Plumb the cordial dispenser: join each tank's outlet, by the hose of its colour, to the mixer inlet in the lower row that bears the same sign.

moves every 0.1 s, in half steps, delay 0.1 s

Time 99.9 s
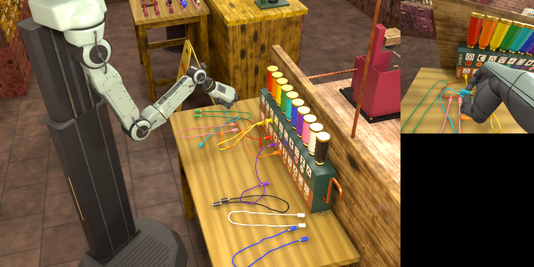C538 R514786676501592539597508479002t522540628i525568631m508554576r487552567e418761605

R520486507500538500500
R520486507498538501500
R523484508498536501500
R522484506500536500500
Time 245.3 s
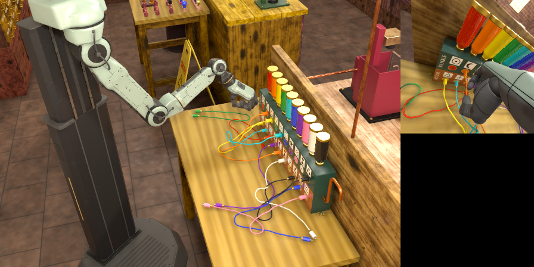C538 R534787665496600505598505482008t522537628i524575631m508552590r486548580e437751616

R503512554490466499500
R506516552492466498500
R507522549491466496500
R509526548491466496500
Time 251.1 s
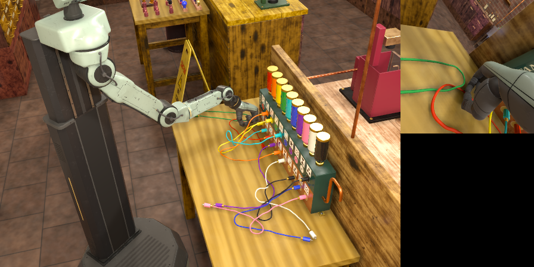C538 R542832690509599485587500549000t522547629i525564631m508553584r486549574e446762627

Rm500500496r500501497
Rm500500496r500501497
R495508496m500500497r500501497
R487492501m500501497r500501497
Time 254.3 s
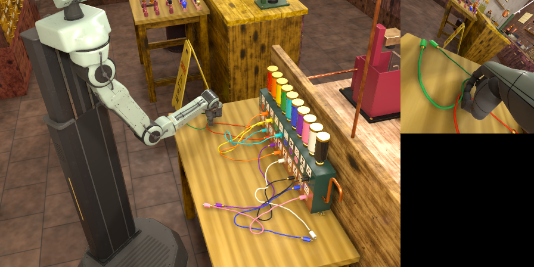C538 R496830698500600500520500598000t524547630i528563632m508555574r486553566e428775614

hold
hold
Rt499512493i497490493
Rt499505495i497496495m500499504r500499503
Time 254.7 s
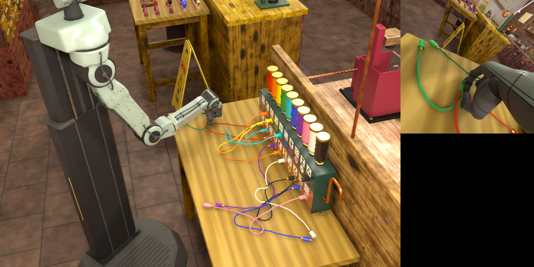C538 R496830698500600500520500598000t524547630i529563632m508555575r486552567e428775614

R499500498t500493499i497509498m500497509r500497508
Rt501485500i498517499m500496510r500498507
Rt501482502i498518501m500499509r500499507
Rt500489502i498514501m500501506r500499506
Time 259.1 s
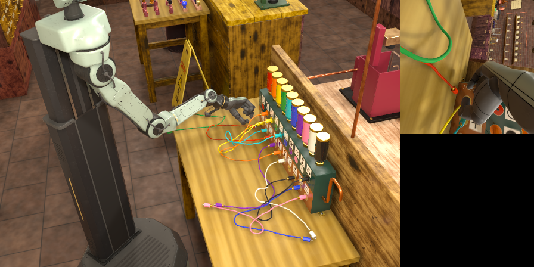C538 R545819684568560457553501585013t522533629i523579631m508552589r486549580e431772621

R500508500
R500502500499500498500
hold
hold
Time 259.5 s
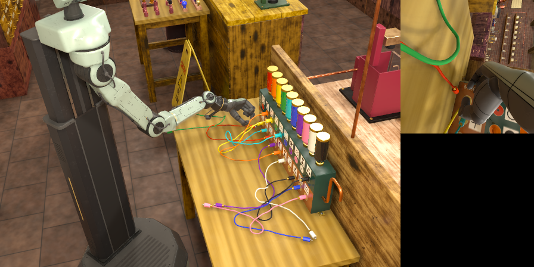C538 R546820684570556455554500584013t522533629i523579631m508552589r486549580e431771623

R498502501500488500500
R497502502500478500500
R496508500500474500500
R498514501500476500500
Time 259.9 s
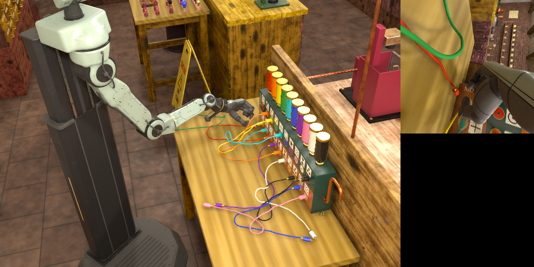C538 R545821685574556463544500590013t522533629i523579631m508552589r486549580e430773620

R500520500500482500500
R501522502502488499500
R499526498500494500500
R503526496
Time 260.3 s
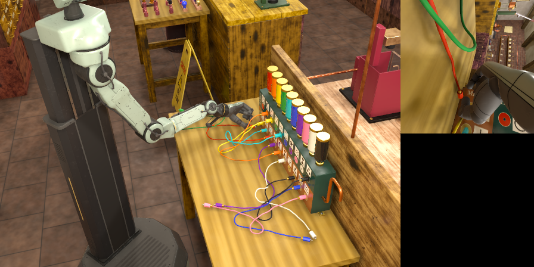C538 R545825685578556472533500594013t522533629i523579631m508552589r486549580e429774616

R509520495
R510514494t500502500i500498500
R510510494t500505500i501495500
R507506496
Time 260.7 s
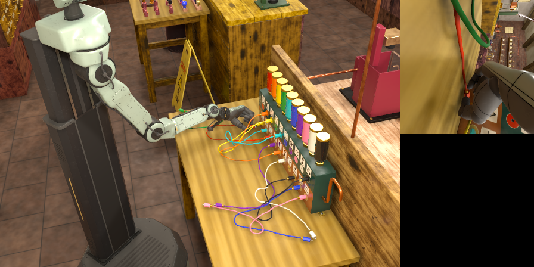C538 R547829684578556472533501594012t523534629i523578631m508552589r486549580e430774617

R503504498i501495500
Rt500502500i500495500
Ri500495500
Rt499502500i500495500
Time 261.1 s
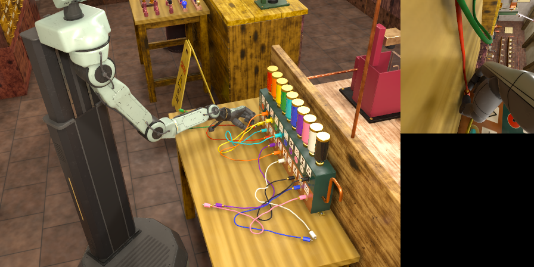C538 R548830684579555473533500595004t523539629i524572631m508552589r486549580e431773617

Rt500498499i500499499
Rt501506496i502492495m500500498r500500498
Rt502514492i503485491m500500496r500500496
R499502498t502520490i504481489
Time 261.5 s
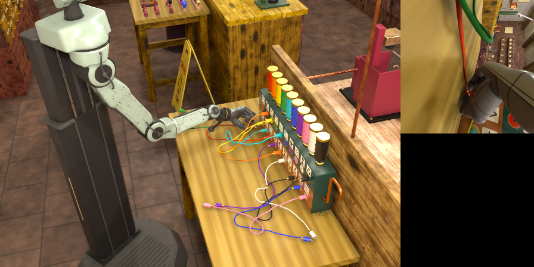C538 R548830684579555473533500595002t523540627i524570630m508552588r486549579e431773617

Rm500500496r500500496
Rt502520491i504480489m500500496r500500497
Rt503520490i504480488m500500496r500500497
Rm500500496r500501497
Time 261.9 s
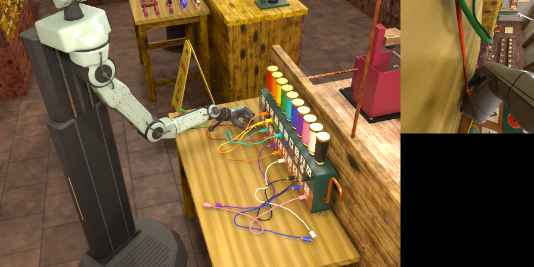C538 R548830684579556473533500595002t522540628i524570631m508552583r486549574e431773617

R500502500m500500496r500501497
R493498513
R490490526m500501497r500501497
R491466528t503518491i503481488m500501497r500501497
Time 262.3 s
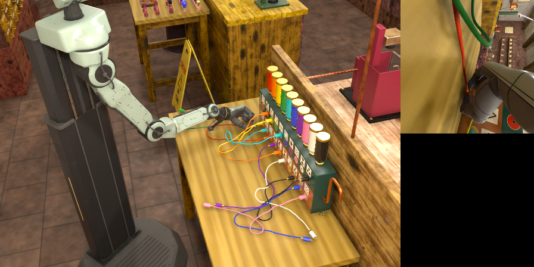C538 R547829686578556472533501594001t522540628i525569631m508553578r486550570e431773618

R491440521500498500500t502514493i502485491m500501497r500501497
R494428506498492501500t502510496i501489494m500501497r500501498
R498424497497484502500t502508497i502490495m500501499r500502499
R501428490495478503500t502511495i502488493
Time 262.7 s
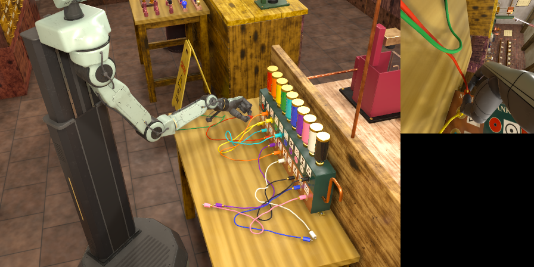C538 R545816689579556475529502596003t522540628i524569631m508554574r486551567e430774618

R502436483492476502500t502513494i503486492m500500501
R502442478489474501500t502516492i503484490
R504438470489470501500t503518491i504482489r500499500
R508438461489466501500t503520490i502480487
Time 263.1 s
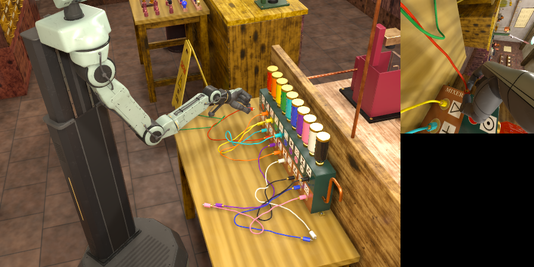C538 R546802686582556488509508599002t523541628i529569631m508554575r486552567e430775613

R518458458488466500500
R525480463488466500500t504521489i504478486
R525500475491472500500
R520512487493480499500
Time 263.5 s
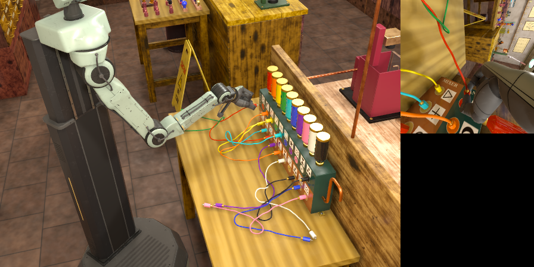C538 R549794679583555505483517597002t522540629i524569632m508554575r486552567e435774609

R512512493496490500500t503520490i504480487
Rt502516493i503484490m500500499r500501499
Rt502511495i502488493
R500500500500500500500t502509496
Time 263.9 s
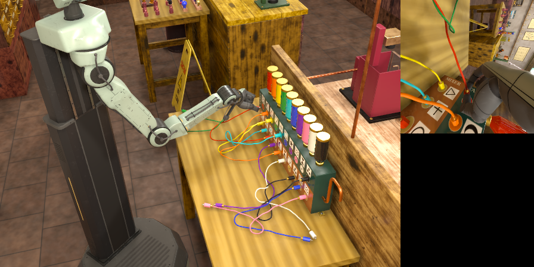C538 R551796678583555509477519595001t522541628i530569632m508554575r486552566e438773608

Rr500500501
Rm500500501
hold
R503498501500502500500
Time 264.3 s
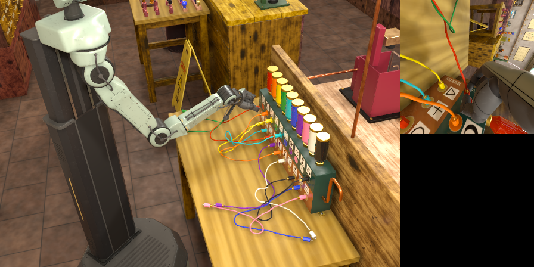C538 R552796678583555509477519595003t523540629i524569631m508554575r486552567e438773608

R510498501500508500500
R514498504500508500500
R511498503500504500500
R510498501
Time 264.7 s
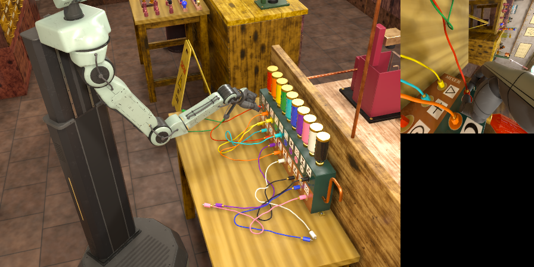C538 R554796678583555506481519596003t523540629i524569631m508554575r486552567e439772609

R509498500
R507498501
R508500502500496500500t501513495i503487493
R510500501500494500500t501515493i503485491
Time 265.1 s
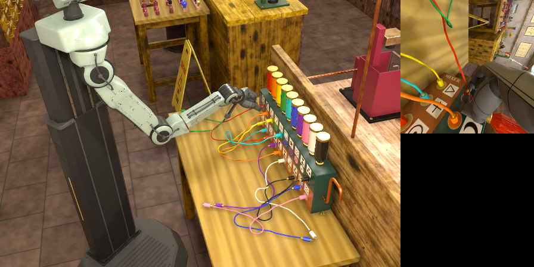C538 R555796679583555506480519596003t524540629i524569631m508554575r486552567e440771610

R511500499498494501500t501517492i503484490
R512500500t502519491i503482488
R512500500500498500500t502521490i503480487
R513502499501496502500t502522489i503479486
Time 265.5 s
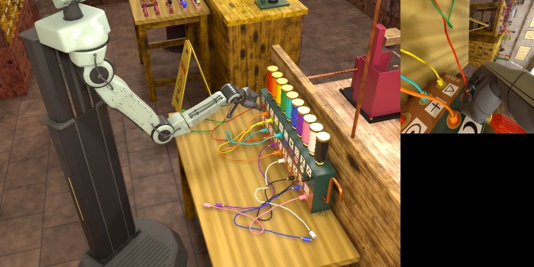C538 R555796679583556508477520595003t524540628i525569631m508554575r486552567e442770610

R516500500
R519500501500496500500
R523500501
R523502501500498500500
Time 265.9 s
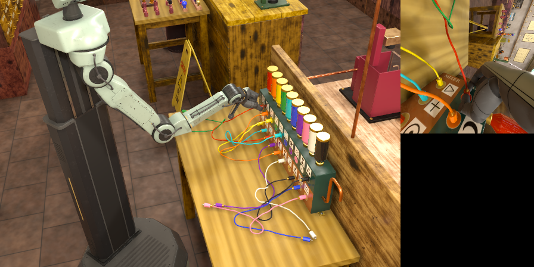C538 R556796679582556511474519595003t526540628i524569630m508554575r486552567e443770610

hold
hold
R513500499
hold
R509500500
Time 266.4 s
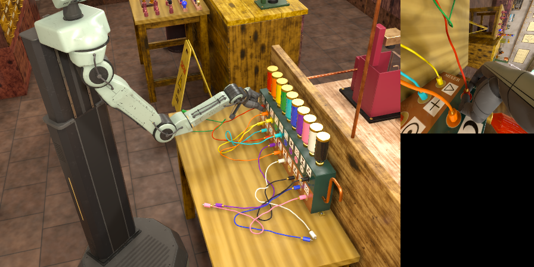C538 R557796679582556512473519594003t526540629i524569630m508554575r486552567e445769610

R502500499
R497500499t499513494i502488494
R497500499t500501499i500499499
R497500499t500499500i500500499
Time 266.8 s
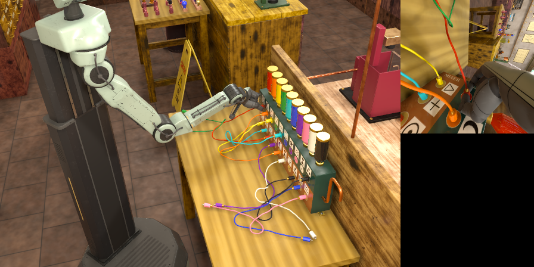C538 R557796679582556511474519595003t525540629i524569631m508554575r486552567e444769610

Ri500501500
Rt501499500
Rt501499500i500501500
Rt501495499i500504499
Rt499494500i499508499m500499506r500498505
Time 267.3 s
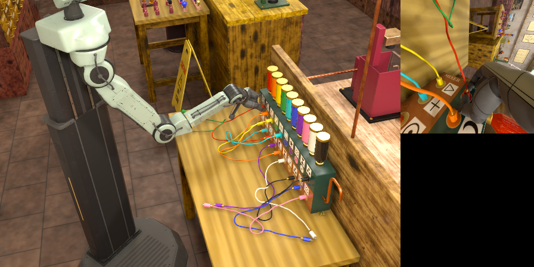C538 R557796679582556511474519594006t526537629i524571631m508554575r486552567e444770610

Rt497496500i499506500m500497509r500498506
Rt497500500m500499510r500499506
Rt498503500m500500507r500499506
Rm500501505r500499506
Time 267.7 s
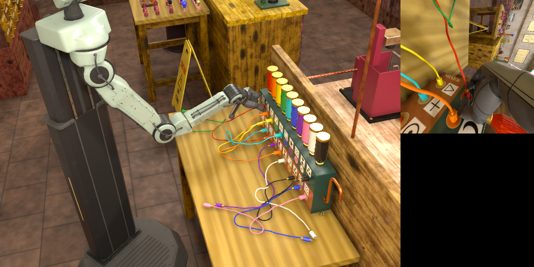C538 R556796679582556511473519594012t523533629i523578631m508552585r486550573e444770610

Rr500498505
hold
Rm500500501
R496494497
R486480496
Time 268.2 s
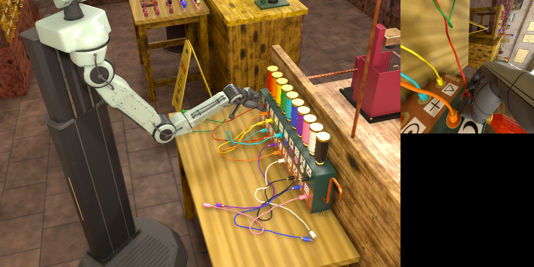C538 R556796679582556511473519594011t523536629i523578631m508553589r486548579e444770610

R469472499499502503500t500498500i500502500
R451472507499508510500
R439478514498516517500i500501500
R430488523498520524500
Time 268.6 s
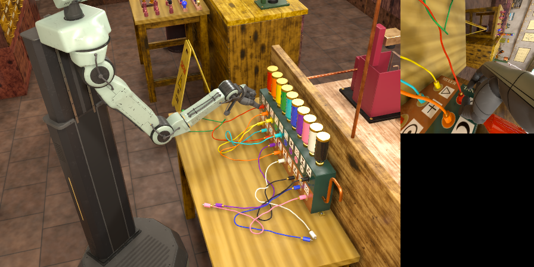C538 R550791679580559509475519595012t523534629i523579631m508553589r486548579e440771610

R427496529499524531500
R428500531499524531500
R428504531501524530500
R428508531503524530500
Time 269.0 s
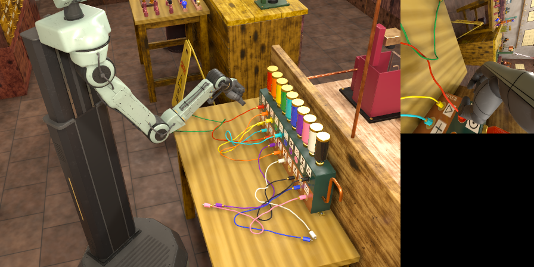C538 R533790684567574496488516598013t523534629i523579631m508553589r486548579e436772614

R429512533503524530500
R429516533503522530500
R430520535506522531500
R432524534506522531500
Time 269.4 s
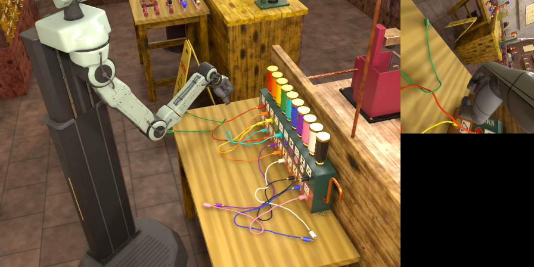C538 R516793691547587487503513599013t523534629i523579631m508553589r486548579e433772618

R433528535508522530500
R434528534509522529500
R434528534509522529500
R434530534512520530500
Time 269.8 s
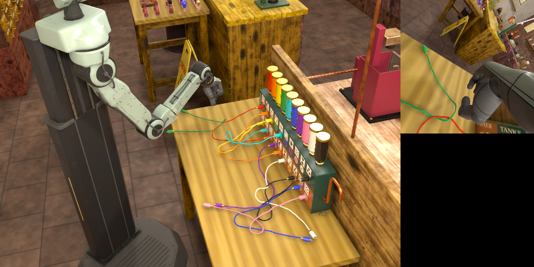C538 R500800699523596486517510598013t523534629i523579631m508553589r486548579e429773621

R434530534514520529500
R434530534513520527500
R434530534513520527500
R434530534516520528500
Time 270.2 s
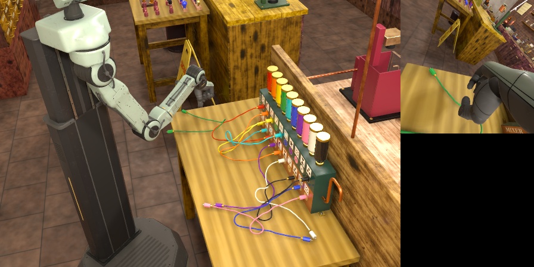C538 R485806707500600493531506595013t523534629i523579631m508553589r486548579e425775620

R434530534517520527500
R434534533516520525500
R441536531518520524500
R450538526521520525500
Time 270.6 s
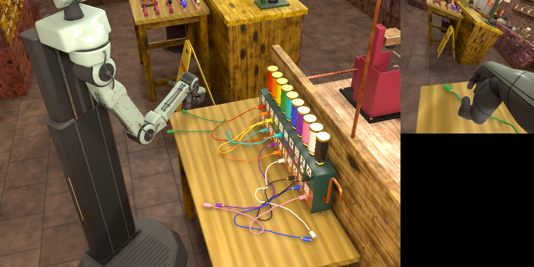C538 R469813715480598506545504589013t523534629i523579631m508553589r486548579e419777617

R466536517519518521500
R482532508516514516500
R491524505511510512500
R497512502
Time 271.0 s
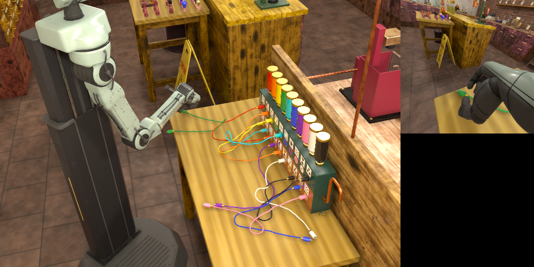C538 R460821720466591522556500583013t523534629i523579631m508553589r486548579e414780612

R500504500503502501500
hold
hold
hold
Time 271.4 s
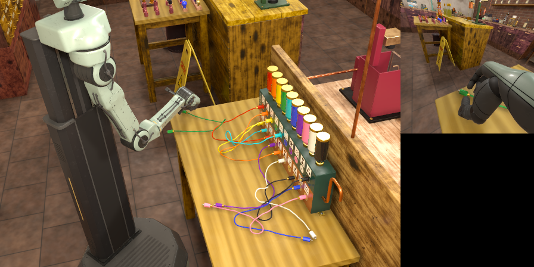C538 R460823720464590526558500581013t523534629i523579631m508553589r486548579e413780611

hold
R501508513
R503518526498502501500
R502524524
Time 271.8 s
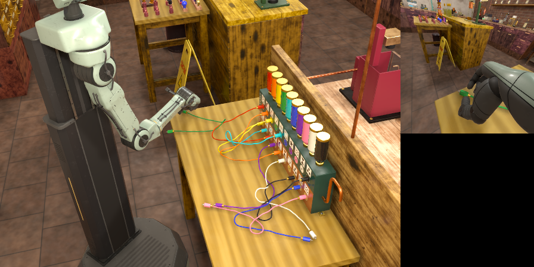C538 R460824722464590526558500581013t523534629i523579631m508553589r486548579e414780611

R503524517
R501524506
R500522500t499502500i500498500
R500520500t499505500i500495500
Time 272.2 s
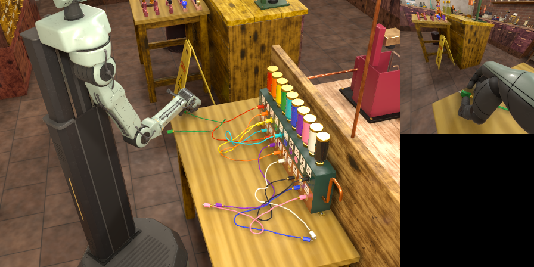C538 R460830725464590525559501581013t523534629i523579631m508553589r486548579e416779615

R500516500
R500508500t500503500i501495500
Ri501495500
Rt500501500i501495500
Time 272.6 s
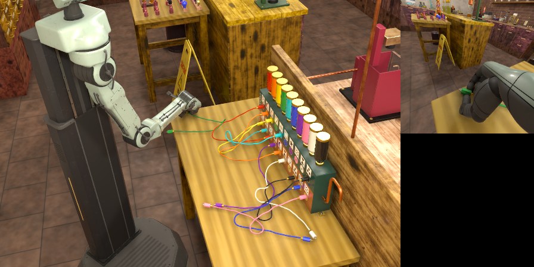C538 R460832725464590525559500581006t522538628i524573631m508553589r486548579e416779615

Rt500502500i501495500
Rt500501499i500497498
Rt501510495i502490494m500500497r500500498
Rt502517491i503484489m500500496r500500496
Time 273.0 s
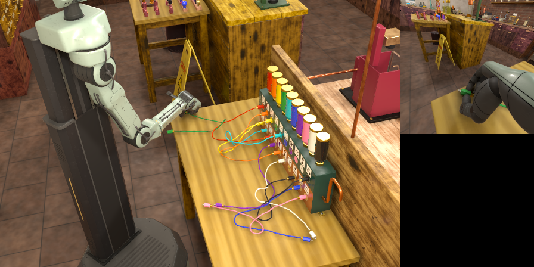C538 R460832725464590525559500581003t523539628i525570630m508553589r486548579e415779614

Rt502519490i504482489
Rt501516493i502485492m500500496r500500496
Rt501512496i501489495m500500496r500500497
R500500500t501508497i501492497m500500496r500500497
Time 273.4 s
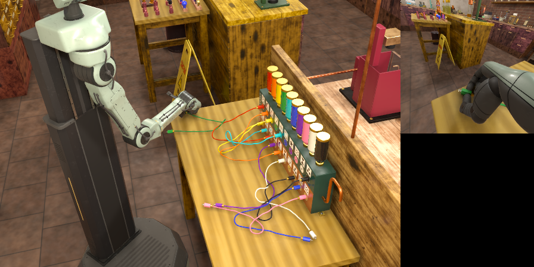C538 R460832725464590525559500581001t522540627i525568629m508553584r486548574e415779614

Rt501510496i501490495m500500496r500501497
R500498500t502514494i503487493m500500496r500501497
R503478498t502516493i503485492r500501497
R506452494500502500500t502512495i502488494m500500497r500501497
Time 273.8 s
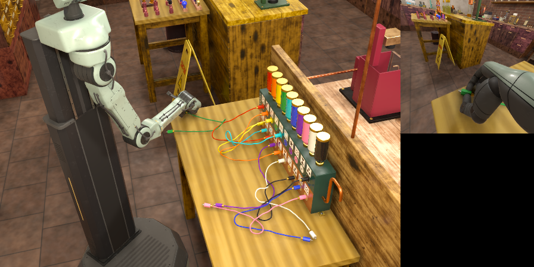C538 R460832725464590525559501581001t522540627i526569630m508553579r486549570e415779614

R514432483500508500500t501508497i499492496m500501497r500501497
R521422468500516500500t502509496i500491495r500501498
R532422450500526500500t502512495i502489494r500502499
R543426437499532503500t503514493i503487492
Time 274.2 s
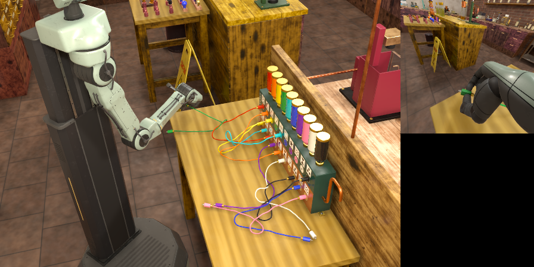C538 R464816720467590529566500575002t522540628i525569630m508554576r486551567e414780612

R547432428497534504500t503516492i503485491
R549436424497536502500t503518491i503483490
R549438424498536501500t503520490i503481489
R549438424498534501500
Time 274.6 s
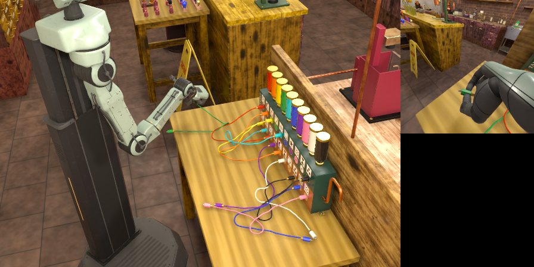C538 R475801704475590536584502555001t522540628i525568630m508554575r486552567e412781605

R550442422497534502500i504482489
R553446418497536504500
R552456413499536503500
R552466409498534501500
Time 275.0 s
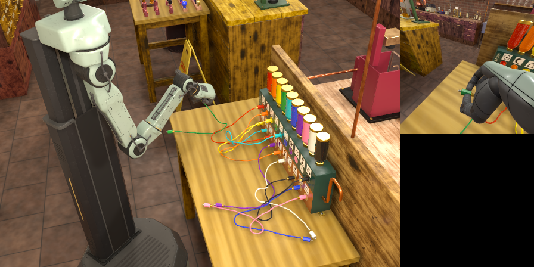C538 R487789687483589542595503531001t522541628i525568630m508554575r486552567e412782602

R553476406498534501500
R554486403498536501500
R553494402499536503500
R551498403499536503500
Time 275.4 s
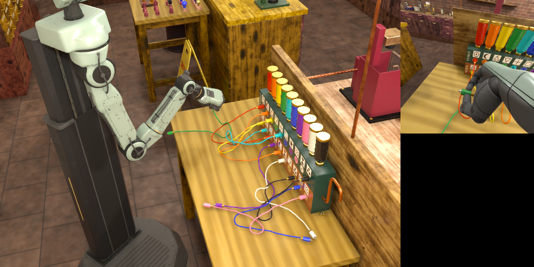C538 R499784666494589545600505504001t522541628i525568630m508554575r486552567e412782598

R551500403497536502500
R553500402497536502500
R553498402498536501500
R551500403498536501500
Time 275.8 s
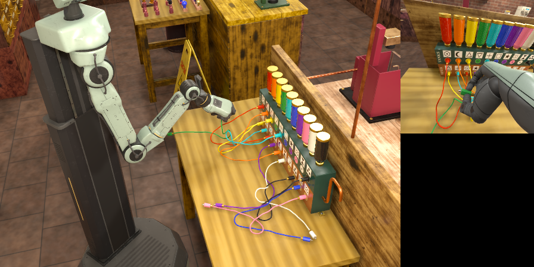C538 R510784645504589545597507478001t522541628i525568630m508554575r486552567e413782595

R553504402498536501500
R554510403498536501500
R556518407500536500500
R558528410500536500500
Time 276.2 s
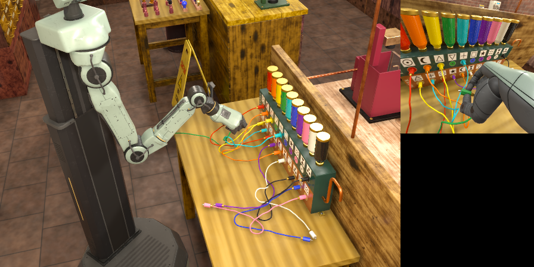C538 R522785624515589542588508453001t522541628i525568630m508554575r486552567e416782593

R559538414498536501500
R560544418499536503500
R559550421500538500500
R559556426500538500500
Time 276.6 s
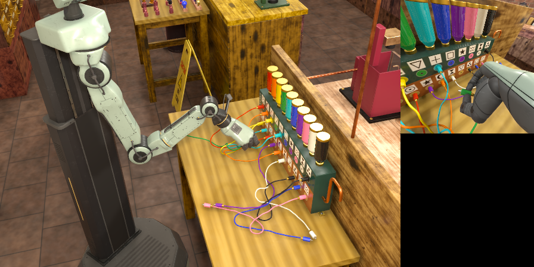C538 R536793605524589538572510431001t522541628i525568630m508554575r486552567e421781592

R560566434500536500500
R561572445500536500500
R562580463500536500500
R561580482499534498500
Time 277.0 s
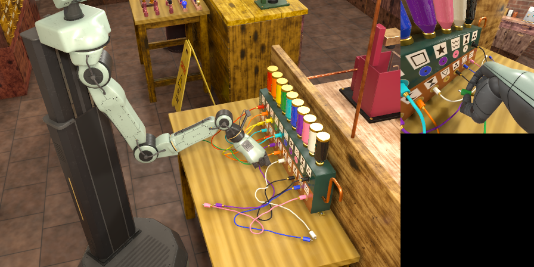C538 R549808591533589532550512414001t522541628i525568630m508554575r486552567e428779591

R560568496497534499500
R560552505500534500500
R553534509500528500500
R540520510500524500500
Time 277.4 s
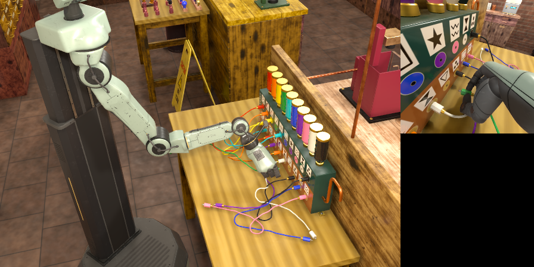C538 R562822591539589523528512405001t522541628i525568630m508554575r486552567e441774594

R525510507500516500500
R511504503
hold
R502498499t503515492i503486492
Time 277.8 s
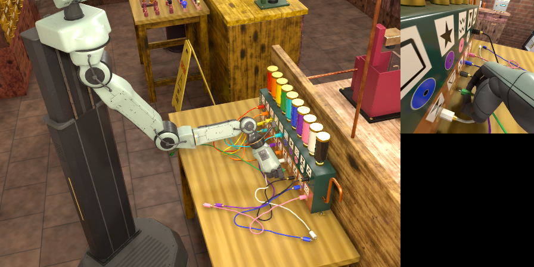C538 R567824592541589519519512403001t522541628i525568630m508554575r486552567e449769597

Rt503511495i502490495m500501498r500501499
Rt502508496i501492496m500501499r500500499
hold
R500500500m500500501r500499500
